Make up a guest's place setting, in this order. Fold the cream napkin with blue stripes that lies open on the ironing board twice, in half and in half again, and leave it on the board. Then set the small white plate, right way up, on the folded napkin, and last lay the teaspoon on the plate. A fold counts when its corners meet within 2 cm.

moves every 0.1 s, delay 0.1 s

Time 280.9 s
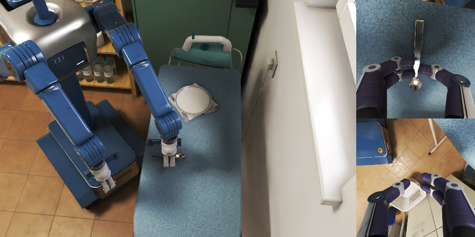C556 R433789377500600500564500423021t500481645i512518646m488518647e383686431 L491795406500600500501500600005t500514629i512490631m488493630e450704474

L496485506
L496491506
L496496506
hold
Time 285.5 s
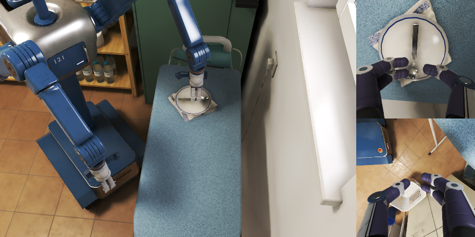C556 R433789377500600500564500423021t500481645i512518646m488518647e383686431 L516787478499600501501499600024t500521629i512480631m488480630e476678533

L489467528508500504500
L487466532510500505500
L486466533510499505500
L486467532510499505500
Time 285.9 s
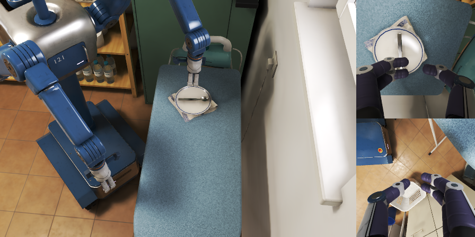C556 R433789377500600500564500423021t500481645i512518646m488518647e383686431 L511773488493599512502488599024t500521629i512480631m488480630e472673542

L487471529509499505500
L490476524507500504500
L493482518506500503500
L494488513
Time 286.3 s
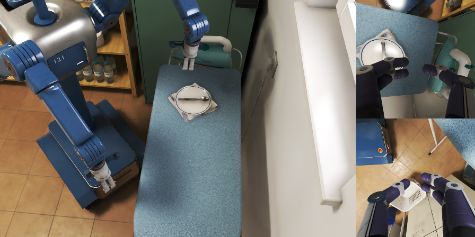C556 R433789377500600500564500423021t500481645i512518646m488518647e383686431 L506760500487596524503476597024t500521629i512480631m488480630e469671552

L496494508502499501500
hold
hold
hold
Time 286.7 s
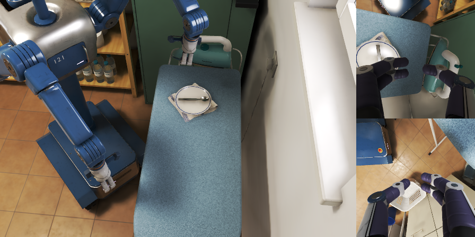C556 R433789377500600500564500423021t500481645i512518646m488518647e383686431 L505758502486596526503474597024t500521629i512480631m488480630e468671553

hold
hold
hold
hold
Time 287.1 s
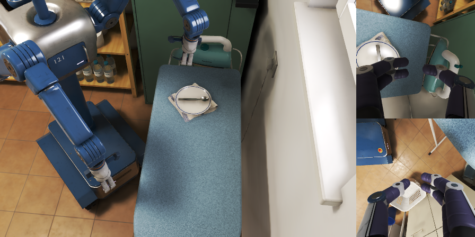C556 R433789377500600500564500423021t500481645i512518646m488518647e383686431 L505758502486595526503474596024t500521629i512480631m488480630e468671553

hold
hold
hold
hold
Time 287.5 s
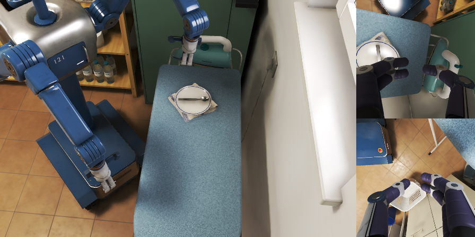C556 R433789377500600500564500423021t500481645i512518646m488518647e383686431 L505758502486595526503474596024t500521629i512480631m488480630e468671553

done
